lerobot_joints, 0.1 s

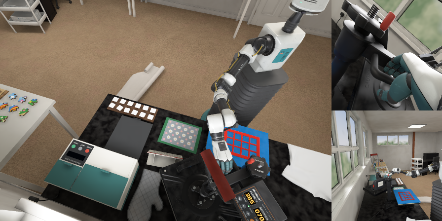R joints 42 47 67 57 -54 -20, 620 -580 292, 43 0 -90, 90 -1 43, 47, tips 15 16 124, 21 77 125, 4 77 125, -13 78 122, -28 80 109. Torso joints 382. Base. Camera 796 -941 1124, -54 15 -83, 21 98 4
{"j1.pos": 41.6, "j2.pos": 47.3, "j3.pos": 67.2, "j4.pos": 57.0, "j5.pos": -54.0, "j6.pos": -20.3, "grip.pos": 49, "thumb_x.pos": 15.2, "thumb_y.pos": 15.6, "thumb_z.pos": 124.1, "index_x.pos": 21.2, "index_y.pos": 77.3, "index_z.pos": 125.4, "middle_x.pos": 3.8, "middle_y.pos": 77.3, "middle_z.pos": 125.4, "ring_x.pos": -12.6, "ring_y.pos": 78.0, "ring_z.pos": 121.7, "little_x.pos": -28.0, "little_y.pos": 79.6, "little_z.pos": 109.0, "t1.pos": 381.8, "forward.pos": 0.0, "left.pos": 0.0, "turn_left.pos": 0.0}

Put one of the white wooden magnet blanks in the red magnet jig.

{"j1.pos": 41.0, "j2.pos": 47.9, "j3.pos": 68.2, "j4.pos": 56.9, "j5.pos": -54.2, "j6.pos": -19.2, "grip.pos": 48, "thumb_x.pos": 14.9, "thumb_y.pos": 15.4, "thumb_z.pos": 124.3, "index_x.pos": 21.3, "index_y.pos": 77.7, "index_z.pos": 125.8, "middle_x.pos": 4.0, "middle_y.pos": 77.2, "middle_z.pos": 125.3, "ring_x.pos": -12.8, "ring_y.pos": 77.3, "ring_z.pos": 121.8, "little_x.pos": -28.2, "little_y.pos": 79.3, "little_z.pos": 109.2, "t1.pos": 381.8, "forward.pos": 0.0, "left.pos": 0.1, "turn_left.pos": 0.0}
